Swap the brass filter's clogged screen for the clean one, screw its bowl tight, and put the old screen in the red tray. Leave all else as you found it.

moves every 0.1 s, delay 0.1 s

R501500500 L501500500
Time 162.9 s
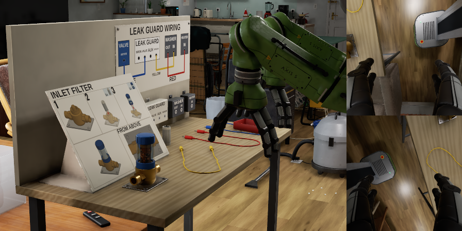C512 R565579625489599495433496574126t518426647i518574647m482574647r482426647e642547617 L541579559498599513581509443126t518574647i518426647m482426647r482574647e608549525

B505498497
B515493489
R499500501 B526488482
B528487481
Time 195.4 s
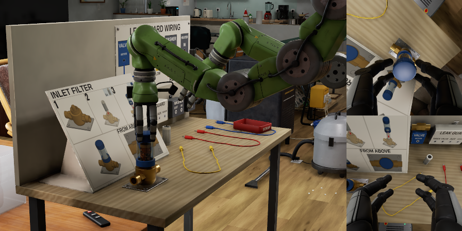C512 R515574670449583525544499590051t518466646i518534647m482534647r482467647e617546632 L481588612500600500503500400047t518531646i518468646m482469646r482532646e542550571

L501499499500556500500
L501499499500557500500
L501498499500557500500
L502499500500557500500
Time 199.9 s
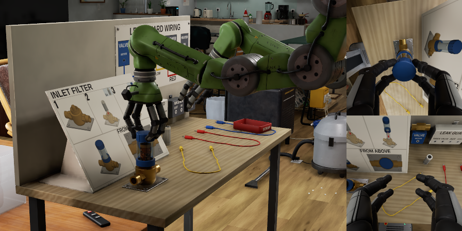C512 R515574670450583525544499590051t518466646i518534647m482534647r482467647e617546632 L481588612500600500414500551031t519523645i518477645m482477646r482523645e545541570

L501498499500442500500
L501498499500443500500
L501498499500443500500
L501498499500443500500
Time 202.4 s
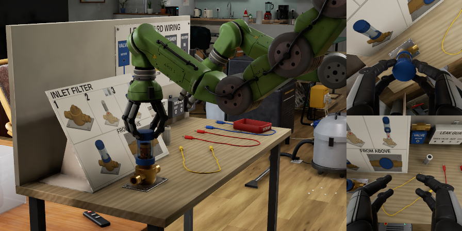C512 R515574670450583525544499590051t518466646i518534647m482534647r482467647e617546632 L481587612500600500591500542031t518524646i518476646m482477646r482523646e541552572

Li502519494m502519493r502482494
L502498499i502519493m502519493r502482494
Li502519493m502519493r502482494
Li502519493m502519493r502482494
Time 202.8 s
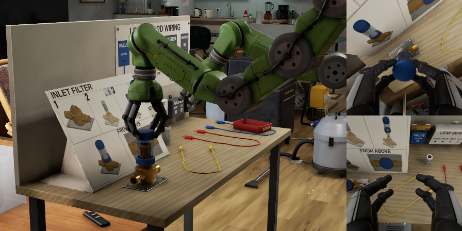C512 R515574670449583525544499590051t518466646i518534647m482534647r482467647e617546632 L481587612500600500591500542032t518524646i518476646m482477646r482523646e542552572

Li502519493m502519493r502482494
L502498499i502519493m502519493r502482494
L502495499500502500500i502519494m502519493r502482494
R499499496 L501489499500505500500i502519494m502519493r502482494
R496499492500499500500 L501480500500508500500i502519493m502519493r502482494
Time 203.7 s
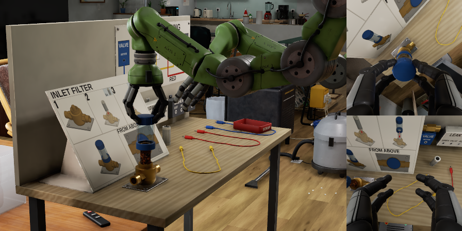C512 R509575661448582522538500592051t518466646i518534647m482534647r482467647e615546631 L481574612500600500597500524031t518524646i518476646m482477646r482523646e542542572

R474501456500491501500e489500497 L492480474501509508500i502528488m502528488r502473488e508494485
R474501455500491501500 L488490463502505512500i502528488m502528488r502473489e511509477
R474501455500490501500e487499496 L485496456503503515500i502528488m502528488r502473489e513523475
R474501455500490501500e480495491 L484500453503501516500i502528488m502528488r502473489e507517486
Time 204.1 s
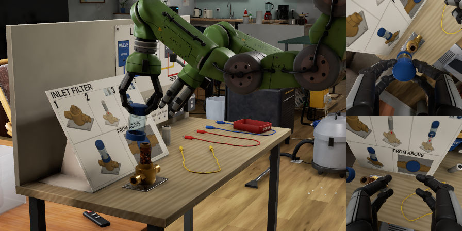C512 R498575643445582515526500597051t518466646i518534647m482534647r482467647e607545629 L477568600486599503598514512031t519523645i518477645m482477645r482523645e545539566

R474499456500491502500 L484499453502501516500i502528488m502528488r502473489
R474499457499491502500 L484500453502501516500t499481493i502528488m502528488r502473489
R476502459499491502500 L485502453502501516500i502528488m502528488r502473489
R477502462500491502500 L485500455502501516500i502528488m502528488r502473489
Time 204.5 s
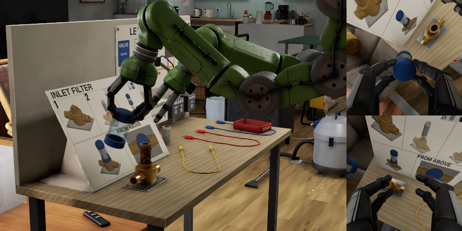C512 R485576622442581507512500599051t518466646i518534647m482534647r482467647e596543623 L467568578461592508592538512031t519523645i518477645m482477645r482523645e553552552

R482505469500493502500 L488500463502501513500i502528488m502528488r502473489
R488507479500495502500 L492500474501500509500t499484494i502524490m502524490r502477491
R495508489499497502500 L496499486500500506500t499488496i502519493m502519493r502483494
R499506496 Li502519493m502519493r502482494
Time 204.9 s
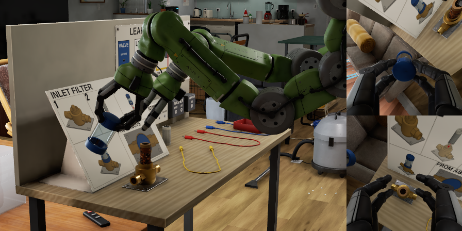C512 R478579612440580502504500600051t518466646i518534647m482534647r482467647e592542620 L462568566449585511586550512031t518524645i518477645m482477645r482523645e557558546

R502504501 L501499500i502519494m502519494r502482494
Li502518494m502518494r502482494
Li502518494m502518494r502482494
Li502519494m502519494r502482494
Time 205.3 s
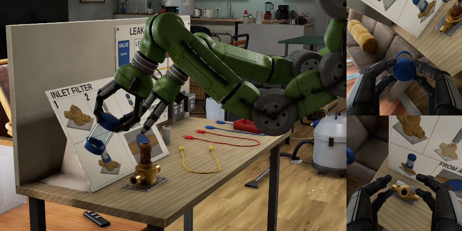C512 R478580612440580502504501600051t518466646i518534647m482534647r482467647e592543620 L462568566448585510585551512031t518524646i518477646m482477646r482523645e558558546

Li502519494m502519494r502482494
R501499500 Li502519493m502519493r502482494
L502498501i502519493m502519493r502482494
L502498502i502519493m502519493r502482494
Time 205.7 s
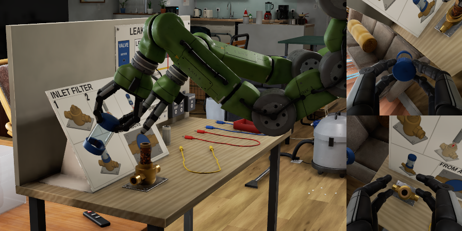C512 R478580612440580502504501600051t518466646i518534647m482534647r482467647e592543620 L462568566448585510585551512031t518524646i518476646m482477646r482523645e557558546

L502499502i502519493m502519493r502482494
Li502519494m502519494r502482494
Li502519494m502519494r502482494
Li502519493m502519493r502482494
R502500500t500503500i500498500m500497500r500502500 Li502519493m502519493r502482494
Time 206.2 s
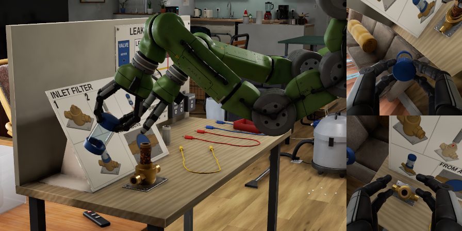C512 R478580612440580502504501600051t518466646i518534647m482534647r482467647e592543620 L462568566448585510585551512032t518524646i518476646m482477646r482523645e558558547

R502504500t500507499i500490498m500490498r500510498 Li502519493m502519493r502482494
R502509501t500502500i500498500m500498500r500502500 Li502519493m502519493r502482494
R502517501 Li502519493m502519493r502482494
R502523501 Li502519494m502519494r502482494
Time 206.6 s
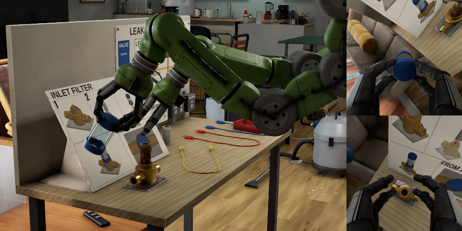C512 R478583612440580502504501600042t518470646i518529646m482529646r482471646e592543620 L462568566448585510585551512031t518524646i518477646m482477646r482523645e558558547

R502524500 Li502519494m502519494r502482494
R502521500501500500500 Li502519493m502519493r502482494
R502516500 Li502519493m502519493r502482494
R501510500 Li502519493m502519493r502482494
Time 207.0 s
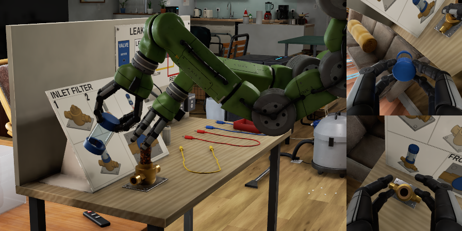C512 R478593612440580502504500600046t518469646i518531647m482531647r482469647e593547620 L462568566448585510585551512031t518524646i518477646m482477646r482523645e558558547

Li503519493m503519493r503482494
Li503519493m503519493r503482494
R502499501 Li503519493m503519493r503482494
R502499501 Li503519494m503519494r503482494
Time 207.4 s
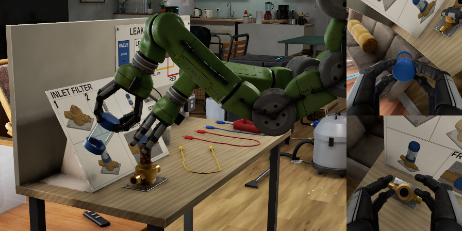C512 R478595612440580502504500600046t518469646i518531647m482531647r482469647e593547620 L462568566448585510585551512031t518524646i518477646m482477646r482523645e558558547

Li503519494m503519494r503482494
Li503519493m503519493r503482494
Li503519493m503519493r503482494
R502499500 Li503519493m503519493r503482494
Li503519493m503519493r503482494
Li503519493m503519493r503482494
R502499501 Li503519493m503519493r503482494
Li503519493m503519493r503482494
Rt500505500i500494500m500494500r500506500 Li503519493m503519493r503482494
Rt500511500i500488500m500488500r500512500 Li503519493m503519493r503482494
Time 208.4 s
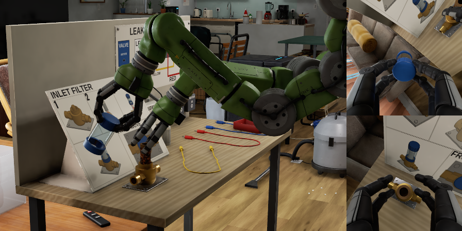C512 R479594612440580502504500600045t518469646i518531647m482531647r482469647e593548620 L462568566448585510585551512031t518524646i518477646m482477646r482523645e558558547

Rt500511500 Li503519493m503519493r503482494
Rt500505499i500492498m500492498r500508498 Li503519493m503519493r503482494
Rt500510496i500484494m500484494r500516494 Li503519493m503519493r503482494
Rt500515494i500477490m500475489r500525489 Li503519493m503519493r503482494
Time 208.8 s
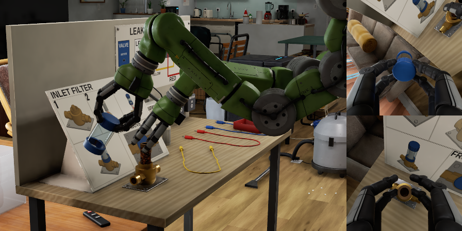C512 R479595612440580502504500600017t518482645i518516645m482521646r482479646e593548620 L462568566448585510585551512031t518524646i518477646m482477646r482523645e558558547

Rt500514494i500480491m500474489r500526489 Li503519493m503519493r503482494
Rt500507497i500489495 Li503519493m503519493r503482494
R501497500t500491505i500515507m500498501r500501501 Li503519493m503519493r503482494
R501493500 Li503519493m503519493r503482494
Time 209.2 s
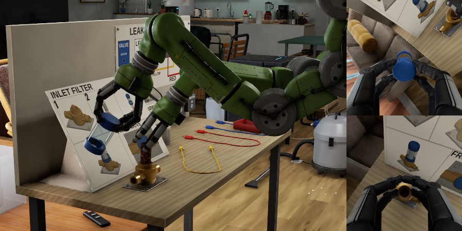C512 R479594612440580502504500600000t518490643i518505641m482521646r482480646e593548620 L462568566448585510585551512031t518524646i518477646m482477646r482523645e558558547

R502486500r500502501 Li503519493m503519493r503482494
R502479501t500497501m500496500r500504500 Li503519493m503519493r503482494
R502476501m500495499r500505499 Li503519493m503519493r503482494
R501479501i500501500r500505499 Li503519493m503519493r503482494
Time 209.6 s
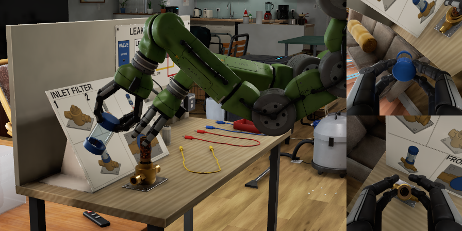C512 R479588612440580502504500600019t518482647i518517646m482521648r482479648e593546620 L462568566448585510585551512031t518524646i518477646m482477646r482523645e558558547

R501487500m500494498r500506499 Li503519493m503519493r503482494
R501494500r500506498 Li503519493m503519493r503482494
Rm500493498r500507498 Li503519493m503519493r503482494
Li503519493m503519493r503482494
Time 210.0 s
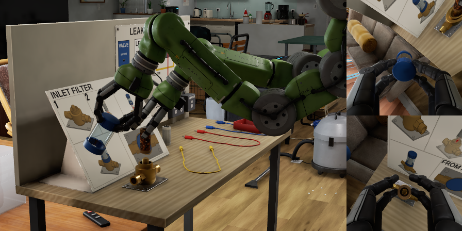C512 R479584612440580502504500600020t518482647i518518646m482521648r482479648e593544620 L462568566448585510585551512031t518524646i518477646m482477646r482523645e558558547

Rm500493497r500507498 Li503519493m503519493r503482494
R503499503m500492497r500508497 Li503519493m503519493r503482494
R506499508500502500500 Li503519493m503519493r503482494
R512499517500503500500m500491497 Li503519493m503519493r503482494
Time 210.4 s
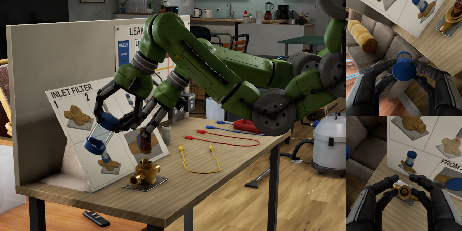C512 R479584614440580503505500600020t518482647i518518646m482521647r482479647e593545621 L462568566448585510585551512031t518524646i518477646m482477646r482523645e558558547

R518499528500505500500r500509497 Li503519493m503519493r503482494
R524500538500507500500 Li503519493m503519493r503482494
R528500545500508500500m500490497r500510497 Li503519493m503519493r503482494
R530500548500509500500e525504512 Li503519493m503519493r503482494
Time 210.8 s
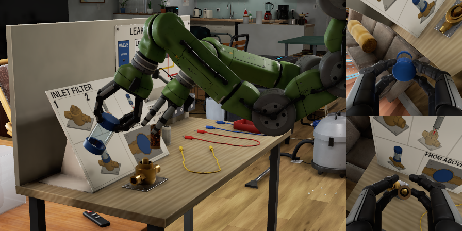C512 R488584628440580508514500599020t518482647i518518646m482520647r482480647e602548625 L462568566448585511585551512031t518524646i518477646m482477646r482523645e558558547

R530500549500510500500 Li503519493m503519493r503482494
R530500549500511500500m500489496r500511496 Li503519493m503519493r503482494
R531502549500511499500 Li503519493m503519493r503482494
R530500549500512499500m500488496 Li503519493m503519493r503482494
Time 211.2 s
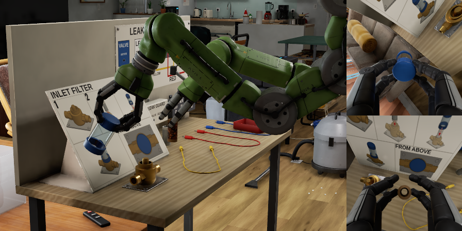C512 R499584646441580515526501597020t518482647i518518646m482520647r482480647e610549628 L463568566448585510585551512031t518524646i518477646m482477646r482523645e558558546

R530500550501512500500r500512496 Li503519493m503519493r503482494
R531500550501512500500 Li503519493m503519493r503482494
R531501549500512500500m500487496 Li503519493m503519493r503482494
R531500548500513500500r500513496 Li503519493m503519493r503482494
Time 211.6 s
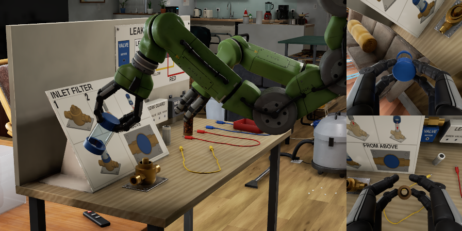C512 R513584669445580525543501590020t518482647i518518646m482520647r482480647e620551631 L462568566448585510585551512031t518524646i518477646m482477646r482523645e558558546

R531500549501513499500 Li503519493m503519493r503482494
R530500549501513499500m500486496 Li503519493m503519493r503482494
R530500549501513500500r500514496 Li503519493m503519493r503482494
R530500549500514500500 Li503519493m503519493r503482494
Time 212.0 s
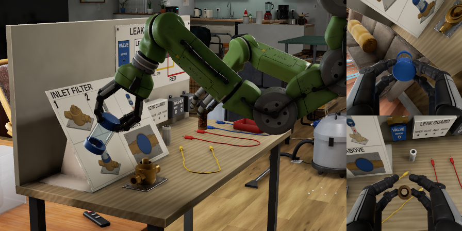C512 R525585687450580534557501582020t518482647i518518646m482520647r482480647e623552633 L463568566448585510585551512031t518524646i518477646m482477646r482523645e558558546

R530500549500514500500m500485495 Li503519493m503519493r503482494
R530500548501513499500 Li503519493m503519493r503482494
R531500548501513499500r500515495 Li503519493m503519493r503482494
R531499548501513500500m500484495 Li503519493m503519493r503482494
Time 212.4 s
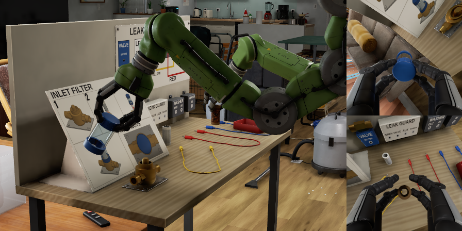C512 R539585710459580544573500568020t518482647i518518646m482520647r482480647e624552637 L463568566448585510585551512031t518524646i518477646m482477646r482523645e558558546

R531500548500513500500e497494513 Li503519493m503519493r503482494e494507501
R530500548500512500500m500484494r500516495 Li503519493m503519493r503482494
R530500548501512500500 Li503519493m503519493r503482494
R530499548501512500500m500483494 Lt499487495i503519493m503519493r503482494
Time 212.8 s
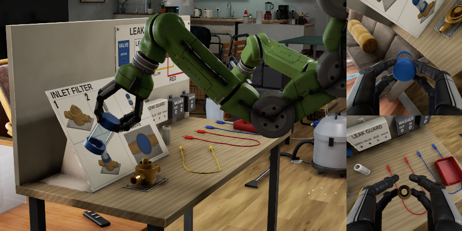C512 R550585728466580549583501556020t518482647i518518646m482520647r482480647e623551641 L463568566448585511585551512031t518524646i518477646m482477646r482523645e557560547

R531500548501512499500r500517494 Li503519493m503519493r503482494
R531499548501511499500 Li503519493m503519493r503482494
R531499548501511500500m500483494 Li503518493m503519493r503482494
R530499548501511500500r500518494 Li503518493m503519493r503482494
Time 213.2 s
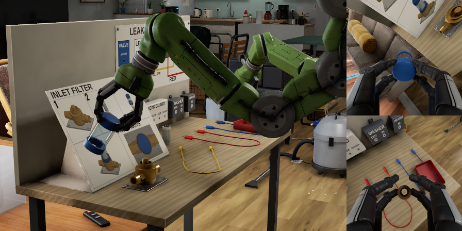C512 R563586749475580554591500542020t518482647i518518646m482520647r482480647e621549650 L463568566448585510585551512032t518524645i518477645m482477646r482523645e557559547

R530500548501510500500m500482494 Li503518493m503519493r503482494
R529499545500509500500m500482493 Li503518494m503519493r503482494
R526499540500509500500r500519493 Li503518494m503519493r503482494
R520499531501507500500 Li503518494m503519493r503482494
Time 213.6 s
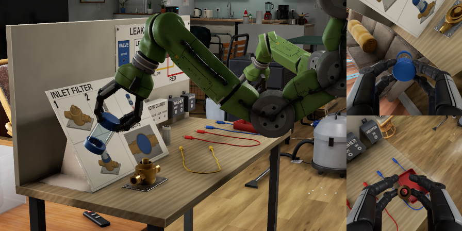C512 R576586768482580557596501529020t518482647i518518646m482520647r482480647e620547662 L463568567448585510585551512032t518524645i518477645m482477646r482523645e557559547

R513499520501504500500m500481493 Li503518494m503519493r503482494
R507498510501502500500 Li503518494m503519493r503482494
R503498503r500520493 Li503518494m503519493r503482494
Li503518494m503519493r503482494
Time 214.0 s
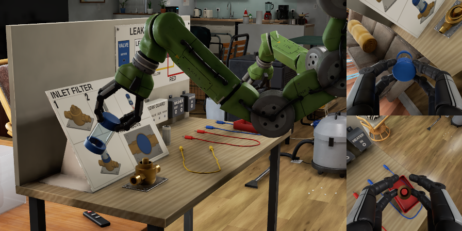C512 R581586777486580558597501523020t518482647i518518646m482520647r482480647e620544669 L463568567448585510585551512032t518524645i518477645m482477646r482523645e557559547

Rm500480492r500520492 Li503518494m503519493r503482494
Li503518494m503519493r503482494
Li503518494m503519493r503482494
Rr500521492 Li503518494m503519493r503482494
R500499498 Li503518494m503519493r503482494
Rm500479492 Lt499487496i503518494m503519493r503482494
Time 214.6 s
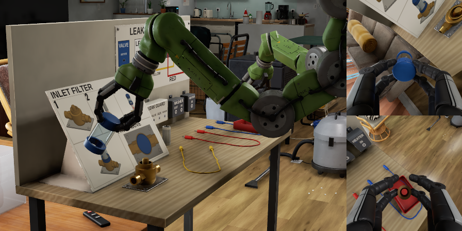C512 R581586777486580559597501523020t518482647i518518646m482520647r482480647e620544669 L463568567448585510585551512032t518524645i518477645m482477646r482523645e557559547

R500499498 Li503518494m503519493r503482494
Rm500479491 Li503518494m503519493r503482494
Rr500522491 Li503518494m503519493r503482494
R501500499m500478491 Li503518494m503519493r503482494
R501505499 Li503518494m503519493r503482494
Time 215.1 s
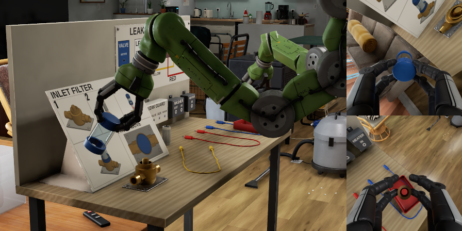C512 R581586776486580559597501523020t518482647i518518646m482520647r482480647e620544669 L463568567448585510585551512032t518524645i518477645m482477646r482523645e557559547

R501511499 Li503518494m503519493r503482494
R501521499 Li503518494m503519493r503482494
R501529499r500523491 Li503518494m503519493r503482494
R500531499m500477491 Li503518494m503519493r503482494
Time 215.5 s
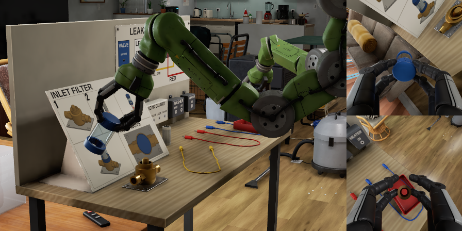C512 R581591776486580558597500523020t518482647i518518646m482520647r482480647e620546669 L463568567448585510585551512032t518524645i518477645m482477646r482523645e557559547

R500529499r500523490 Li503518494m503519493r503482494
R501523498 Li503518494m503519493r503482494
R501516498m500477490 Li503518494m503519493r503482494
R501509499r500524490 Li503518494m503519493r503482494
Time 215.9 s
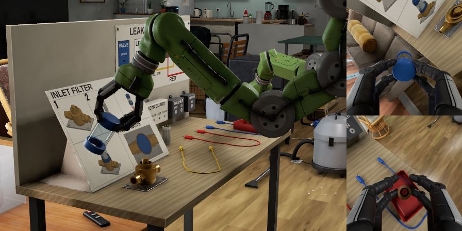C512 R581604776486580558597500523020t518482647i518518646m482520647r482480647e620550668 L463568567448585510585551512032t518524645i518477645m482477646r482523645e557559547

R501505499m500476490 Li503518494m503519493r503482494
Li503518494m503519493r503482494
Li503518494m503519493r503482494
Li503518494m503519493r503482494
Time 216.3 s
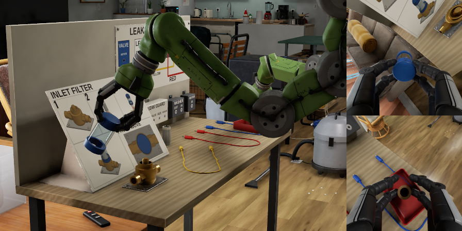C512 R581606776486580559597501523020t518482647i518518646m482520647r482480647e620550669 L463568567448585510585551512032t518524645i518477645m482477646r482523645e557559547

Li503518494m503519493r503482494
Rt500497500i500503500m500478490r500522490 Li503518494m503519493r503482494
Rt500491500i500509500m500484492r500516492 Li503518494m503519493r503482494
Rt500487500i500513500m500491493r500509493 Li503518494m503519493r503482494
Ri500511500m500493494r500507494 Li503518494m503519493r503482494
Rm500495496r500505496 Li503518494m503519493r503482494
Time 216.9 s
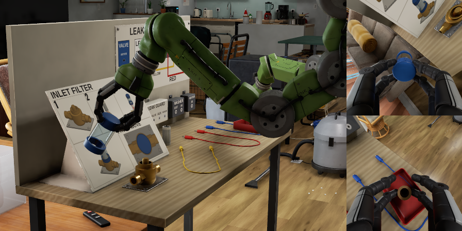C512 R581607776486580558597501523041t518471647i518528647m482520644r482480644e620550668 L463568567448585510585551512032t518524645i518477645m482477646r482523645e557559547

Rm500497498r500502498 Li503518494m503519493r503482494
Rm500499499r500501500 Li503518494m503519493r503482494
Rm500501500r500499501 Li503518494m503519493r503482494
R500498499m500503501r500497501 Li503518494m503519493r503482494
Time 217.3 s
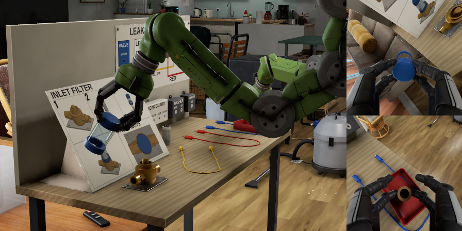C512 R581606776486580559597501523048t518468647i518532647m482522643r482478644e620550668 L463568567448585510585551512032t518524645i518477645m482477646r482523645e557559547

Rm500504502r500495502 Li503518494m503519493r503482494
Rm500507503r500493502 Li503518494m503519493r503482494
R501498499m500508502r500493502 Li503518494m503519493r503482494
R501497499r500494501 Li503518494m503519493r503482494
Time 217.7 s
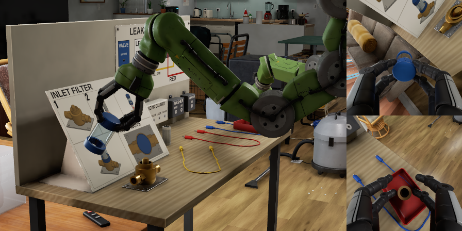C512 R580606776486580559597501523048t518468647i518532647m482527646r482473646e620550668 L463568567448585510585551512032t518524645i518477645m482477646r482523645e557559547

R501493499 Li503518494m503519493r503482494
R500487499 Li503518494m503519493r503482494
R498479497 Li503518494m503519493r503482494
R494473494500499500500 Li503518494m503519493r503482494
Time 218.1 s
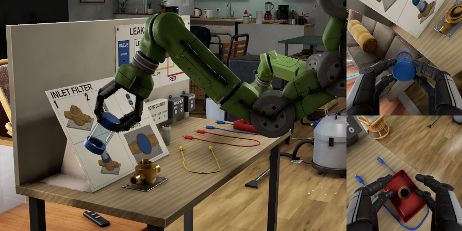C512 R580603776486580559597500523048t518468647i518532647m482531646r482468646e620550668 L463568567448585510585551512032t518524645i518477645m482477646r482523645e557559547

R485474489500497500500 Li503518494m503519493r503482494
R475481482499495499500 Li503518494m503519493r503482494
R465489475499493499500e489494492 Li503518494m503519493r503482494
R458495471499491500500 Li503518494m503519493r503482494
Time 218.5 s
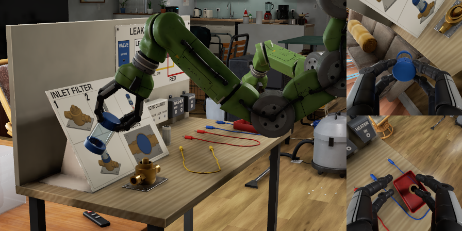C512 R570593769482580557595500530048t518468647i518532647m482531646r482468646e617547665 L463568567448585510585551512032t518524645i518477645m482477646r482523645e557559547

R455499469499491500500 Li503518494m503519493r503482494
R455499469499491500500 Li503518494m503519493r503482494
R455498469499491500500 Li503518494m503519493r503482494
R455499469499490500500 Li503518494m503519493r503482494
